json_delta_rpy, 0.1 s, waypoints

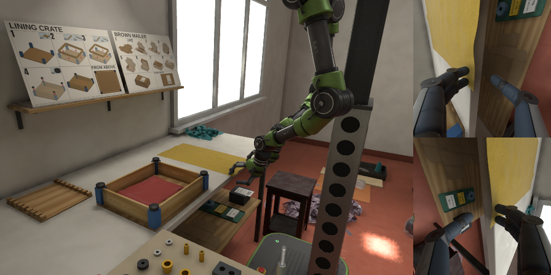R 303 -20 -10, 77 1 -64, 64 0 77, 38, tips 0 -25 146, 12 30 147, -12 30 147. L 307 177 -11, 77 0 -64, -64 -1 -77, 38, tips 0 24 146, 12 -31 147, -12 -31 147. Base. Camera -158 1223 553, 49 -81 -31, -85 -52 2

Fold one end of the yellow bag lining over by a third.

{"right": {"position": {"x": 3.2, "y": -0.4, "z": 3.5}, "rotation": {"roll": 0.0, "pitch": 0.3, "yaw": 0.1}, "grip": 0.18, "thumb": {"thumb_x": 0.0, "thumb_y": 10.6, "thumb_z": -3.1}, "index": {"index_x": 0.0, "index_y": -10.8, "index_z": -2.4}, "middle": {"middle_x": 0.0, "middle_y": -10.3, "middle_z": -2.4}}, "left": {"position": {"x": 1.4, "y": 0.8, "z": 2.8}, "rotation": {"roll": 0.2, "pitch": -0.1, "yaw": 0.0}, "grip": 0.12, "thumb": {"thumb_x": 0.0, "thumb_y": -7.3, "thumb_z": -1.0}, "index": {"index_x": 0.0, "index_y": 9.9, "index_z": -0.7}, "middle": {"middle_x": 0.0, "middle_y": 2.2, "middle_z": -0.9}}, "base": {"forward": -0.1, "left": 0.0, "turn_left": 0.0}}
